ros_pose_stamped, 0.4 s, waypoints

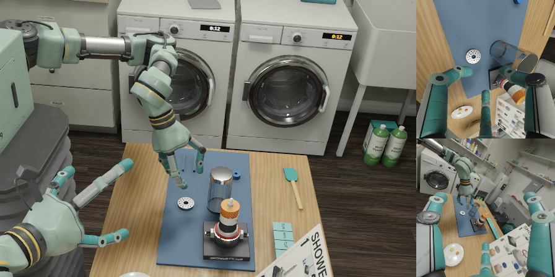R 385 -226 344, 43 90 -12, 90 -43 0, 142, tips 0 -82 147, 71 41 147, -71 41 147. L 483 102 117, 39 -12 -91, 81 52 28, 56, tips 0 37 146, 31 -18 146, -31 -18 147. Camera 582 -799 899, -5 81 -59, 99 11 7
right_pose: {position: {x: 0.3851, y: -0.2263, z: 0.3435}, orientation: {x: -0.632, y: -0.400, z: -0.562, w: 0.352}}
right_gripper: {position: 0.1421}
right_thumb: {thumb_x: 0.0000, thumb_y: -0.0818, thumb_z: 0.1467}
right_index: {index_x: 0.0707, index_y: 0.0407, index_z: 0.1467}
right_middle: {middle_x: -0.0707, middle_y: 0.0407, middle_z: 0.1467}
left_pose: {position: {x: 0.4833, y: 0.1018, z: 0.1168}, orientation: {x: 0.486, y: 0.849, z: 0.048, w: 0.202}}
left_gripper: {position: 0.0561}
left_thumb: {thumb_x: 0.0000, thumb_y: 0.0366, thumb_z: 0.1464}
left_index: {index_x: 0.0309, index_y: -0.0177, index_z: 0.1464}
left_middle: {middle_x: -0.0311, middle_y: -0.0178, middle_z: 0.1466}

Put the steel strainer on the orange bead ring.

right_pose: {position: {x: 0.3850, y: -0.2261, z: 0.3435}, orientation: {x: -0.632, y: -0.401, z: -0.562, w: 0.351}}
left_pose: {position: {x: 0.4671, y: 0.1158, z: 0.0761}, orientation: {x: 0.401, y: 0.887, z: 0.045, w: 0.224}}
left_gripper: {position: 0.0560}
left_thumb: {thumb_x: 0.0000, thumb_y: 0.0358, thumb_z: 0.1463}
left_index: {index_x: 0.0314, index_y: -0.0182, index_z: 0.1463}
left_middle: {middle_x: -0.0312, middle_y: -0.0179, middle_z: 0.1466}
